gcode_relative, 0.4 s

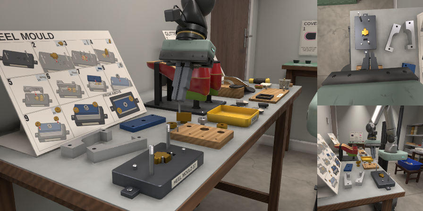R 369 -335 926, 43 2 -90, 5 -100 0, 3. Camera 919 -36 1060, -82 -52 -24, -54 84 -1

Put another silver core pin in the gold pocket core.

G91 G1 X100.0 Y10.8 Z-14.0 A0.0 B0.1 C-0.5 S0.0
